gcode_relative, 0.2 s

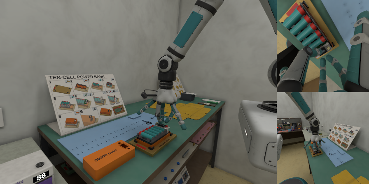R 443 -38 79, 3 0 -100, -13 -99 0, 19, tips 0 -17 146, 113 -37 129, 10 14 146, -10 14 147, -113 -37 129. Base. Camera 221 526 305, 53 -83 -16, -84 -54 3

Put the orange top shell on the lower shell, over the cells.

G91 G1 X-0.2 Y0.1 Z6.4 A0.0 B0.0 C0.0 S18.6
